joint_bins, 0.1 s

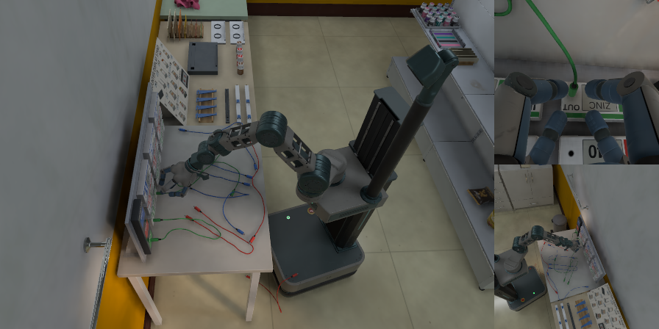R joints -34 66 36 98 -15 8 -61, 728 -129 911, 64 -9 -76, 63 62 46, 36, tips 0 -26 157, 27 0 157, 0 28 158, -30 0 158. Torso joints 578. Base. Camera 750 764 2189, -23 -57 -79, -94 33 4

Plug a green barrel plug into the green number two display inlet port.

132 135 119 140 113 137 108 35 128 121 131 138 128 133 128 139 133 117 128 133 128 128 128 128
